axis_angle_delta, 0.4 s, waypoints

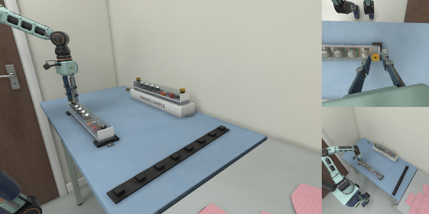R 414 196 83, 0 0 -100, -28 96 0, 36. Base. Camera 201 -825 355, 56 75 -34, 79 -61 -4

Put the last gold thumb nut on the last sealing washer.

position: -0.1 0.0 4.4
base: 0.0 0.0 0.0
